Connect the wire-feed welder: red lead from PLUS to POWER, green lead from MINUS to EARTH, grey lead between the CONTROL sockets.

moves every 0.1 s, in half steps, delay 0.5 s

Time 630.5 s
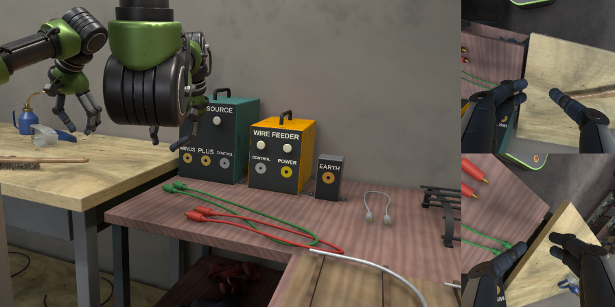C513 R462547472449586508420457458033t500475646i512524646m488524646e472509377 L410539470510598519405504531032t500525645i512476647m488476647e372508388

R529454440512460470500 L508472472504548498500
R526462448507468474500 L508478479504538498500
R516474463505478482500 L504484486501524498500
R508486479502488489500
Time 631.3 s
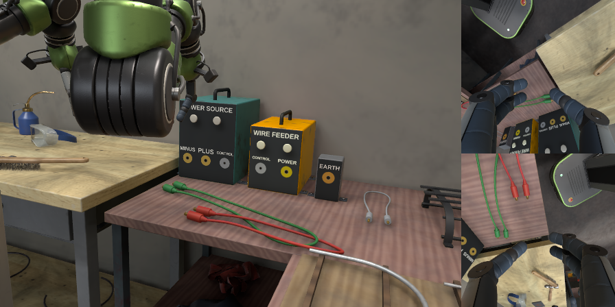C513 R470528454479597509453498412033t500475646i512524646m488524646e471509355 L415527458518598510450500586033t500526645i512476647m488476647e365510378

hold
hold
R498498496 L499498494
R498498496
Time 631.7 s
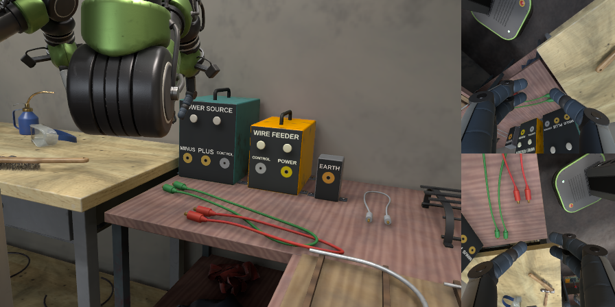C513 R471527453481598509456500410033t500475646i512524646m488524646e471509353 L415526458518598510453500588033t500526645i512476647m488476647e364510377

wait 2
B501499500
B503490500
B508476500
B513463500
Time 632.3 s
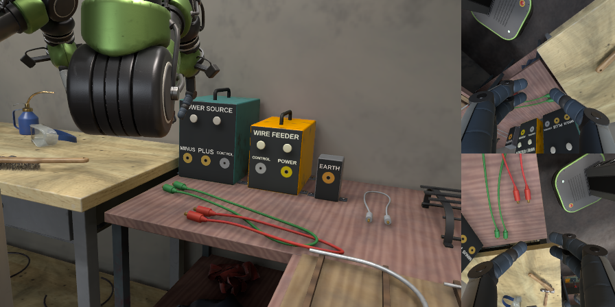C513 R471527452481598509456500410033t500475646i512524646m488524646e471509353 L415526457518598510453500588033t500526645i512476647m488476647e364510377

B516456500
B515457500
B512465499
B507479499
hold
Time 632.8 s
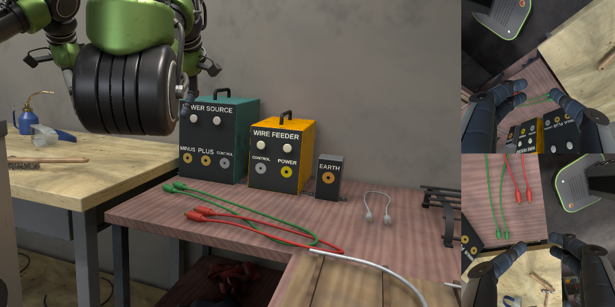C513 R473527453482598509456500410033t500475646i512524646m488524646e476509354 L418526458519598510453500588033t500526645i512476647m488476647e369510378

hold
hold
hold
L514500504
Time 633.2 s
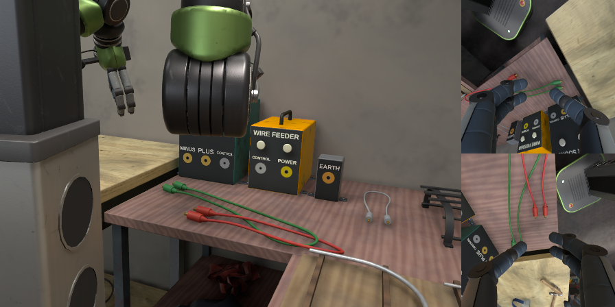C513 R496528460480598509456499410033t500475646i512524646m488524646e494509360 L441526465517598509453500588033t500526645i512476647m488476647e387510384

hold
hold
hold
hold
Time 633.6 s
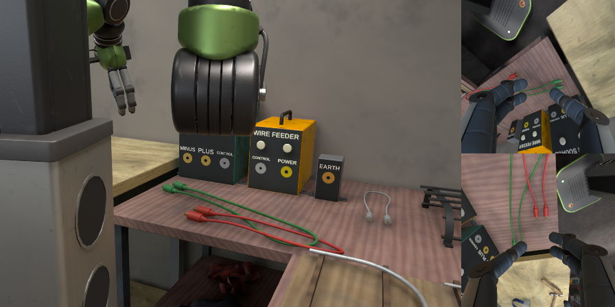C513 R494527459482598509456500410033t500475646i512524646m488524646e496509360 L438526464519598510453500588033t500526645i512476647m488476647e388510384

hold
hold
hold
hold
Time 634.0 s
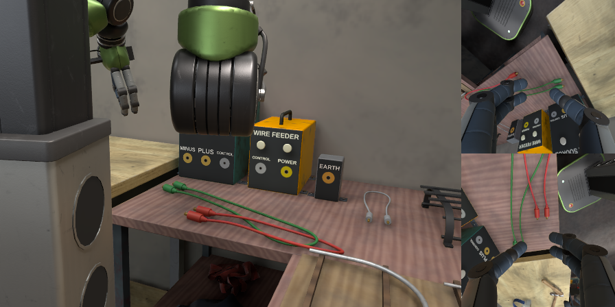C513 R496528460481598509456500410033t500475646i512524646m488524646e496509360 L441526465518598510453500588033t500526645i512476647m488476647e389510384

R501508498e500508500 L501506498e500508500
R499520497e500522500 L499520497e500522500
R498538496e501538498 L498538496e498538499
R498552496e500546496 L498554496e498548496
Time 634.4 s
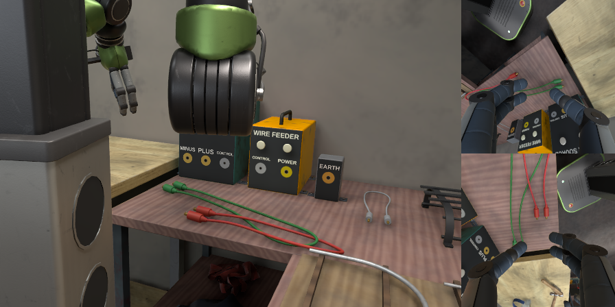C513 R495527459481598509456500410033t500475646i512524646m488524646e496509360 L439526464518598510453500588033t500526645i512476647m488476647e389510384

R499560497e500550496 L499560497e498552496
R499558497e499552497 L499558497e498552496
R499554497e501552498 L499554497e498552499
R499550497e500552500 L499550497e500552500
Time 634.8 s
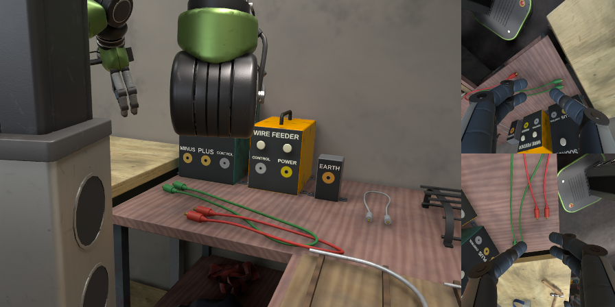C513 R496529460481598509456500410033t500475646i512524646m488524646e496510360 L440527465518598510453500588033t500526645i512476647m488476647e389511384

R499550497e500552500 L498550499e500552500
R499546497e501552503 L498548499e502552501
R498538499e500554507 L498538499e504552505
Re500536507 L499522497
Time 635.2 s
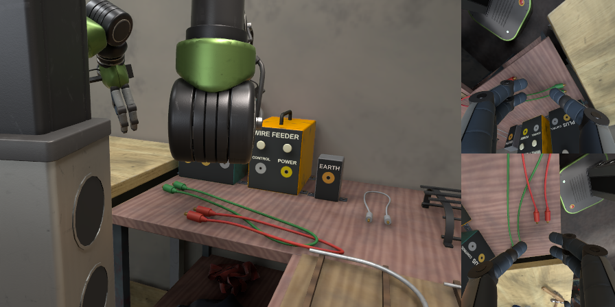C513 R495539459481598509456500410033t500475646i512524646m488524646e496518359 L440537464518598510453500588033t500526645i512476647m488476647e388520384

hold
R499500497
hold
L499500497
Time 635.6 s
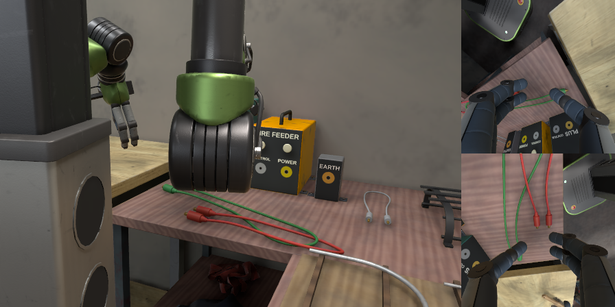C513 R496548459481598509456500410033t500475646i512524646m488524646e496527359 L440547465518598510453500588033t500526645i512476647m488476647e388529384

hold
R500502500
R499514502499500502500
R495530504496500502500
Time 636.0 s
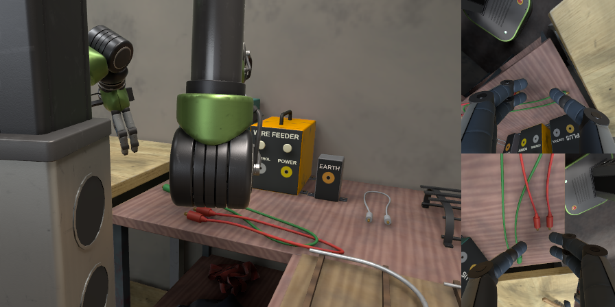C513 R495550460481598509456500410033t500475646i512524646m488524646e496532360 L440549465518598510453500588033t500526645i512476647m488476647e389533384

R494550506494502501500
R492564509493502503500
R492572509493502503500
R491570511493500503500
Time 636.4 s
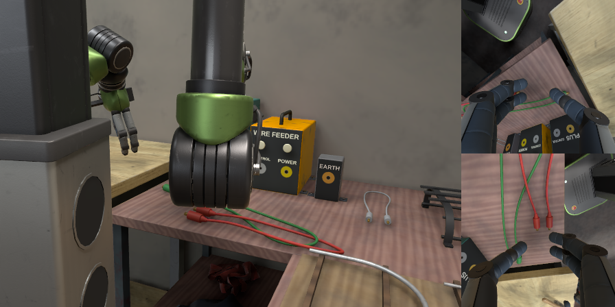C513 R495551459481598509456500410033t500475646i512524646m488524646e496532360 L440549464518598510453500588033t500526645i512476647m488476647e389533384

R492560509493500503500
R493548507
R496530502
hold
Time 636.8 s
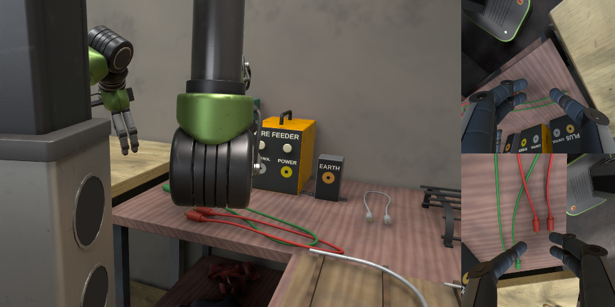C513 R495558461480598506455497411033t500475646i512524646m488524646e496532360 L440549465518598510453500588033t500526645i512476647m488476647e389533384

hold
hold
R500514500499502502500
R501532503501502503500
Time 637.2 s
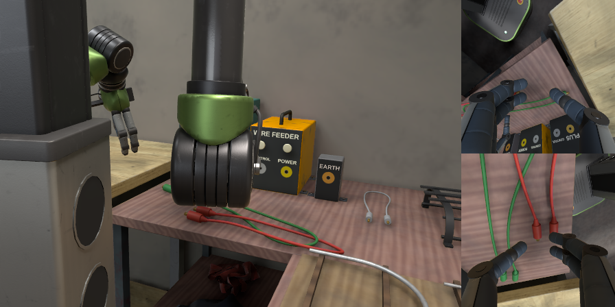C513 R493569463478598502455492411033t500475646i512524646m488524646e496532361 L440549465518598510453500588033t500526645i512476647m488476647e389533384

R498552503501502503500
R496562502501502503500
R491562499501500503500
R489556498
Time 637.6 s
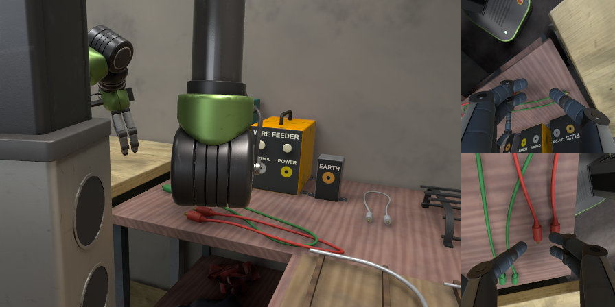C513 R493571463478598502455492411033t500475646i512524646m488524646e496532361 L440549464518598510453500588033t500526645i512476647m488476647e388533384

R489544498502500501500
R491532499
R496518500
hold
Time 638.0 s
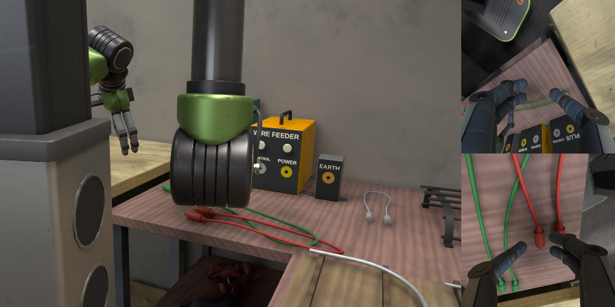C513 R493579464476597502454491411033t500475646i512524646m488524646e496532361 L440549465518598510453500588033t500526645i512476647m488476647e389533384

Rt500499500
hold
hold
Rt500504500i500495500m500495500
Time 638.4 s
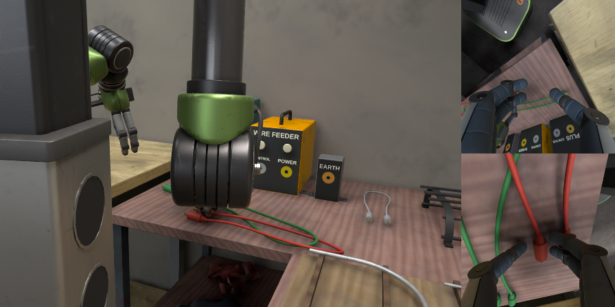C513 R491587464475597502455491411033t500475646i512524646m488524646e496532360 L440549464518598510453500588033t500526645i512476647m488476647e388533384

hold
hold
Rt500504500i500495500m500495500
Rt500504500i500495500m500495500
Rt500504500i500495500m500495500
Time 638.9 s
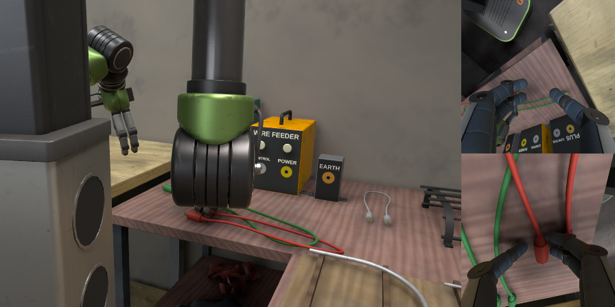C513 R491588464476597503454492411032t500476645i512524646m488524646e496532360 L440549464518598510453500588033t500526645i512476647m488476647e389533384

Rt500504500i500495500m500495500
Rt500499500i500495500m500500499
Ri500495500m500500499
Ri500495500
